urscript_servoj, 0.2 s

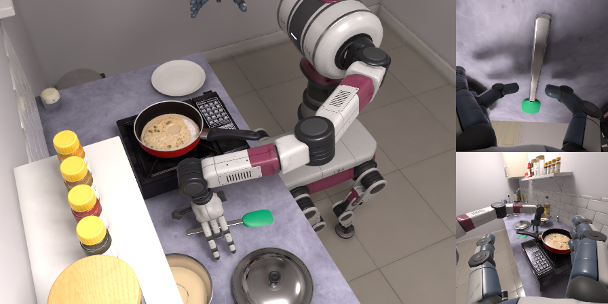R joints 169 71 35 142 17 -7 8, 407 -88 378, 40 91 -7, 92 -40 0, 126, tips 0 -75 145, 23 74 147, 0 74 147, -23 74 147. L joints 98 37 75 53 98 96 -85, 619 399 24, -24 9 -97, -17 -98 -5, 40, tips 0 30 129, 23 -102 129, 0 -28 131, -23 -100 132. Torso joints 211. Camera 867 1054 1176, -25 -59 -77, -92 40 0
servoj([2.9558, 1.2468, 0.6167, 2.4813, 0.3024, -0.1199, 0.1333]) # right
rq_move(0) # right
set_thumb([0.000, -0.075, 0.145]) # right
set_index([0.023, 0.074, 0.147]) # right
set_middle([0.000, 0.074, 0.147]) # right
set_ring([-0.023, 0.074, 0.147]) # right
servoj([1.7138, 0.6545, 1.3157, 0.9222, 1.7146, 1.6760, -1.4882]) # left
rq_move(175) # left
set_thumb([0.000, 0.030, 0.129]) # left
set_index([0.023, -0.102, 0.129]) # left
set_middle([0.000, -0.028, 0.131]) # left
set_ring([-0.023, -0.100, 0.132]) # left
set_torso([0.211])

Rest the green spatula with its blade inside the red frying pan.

servoj([1.7130, 0.6562, 1.3156, 0.9252, 1.7134, 1.6729, -1.4860]) # left
rq_move(181) # left
set_thumb([0.000, 0.027, 0.129]) # left
set_middle([0.000, -0.024, 0.130]) # left
set_ring([-0.023, -0.102, 0.129]) # left
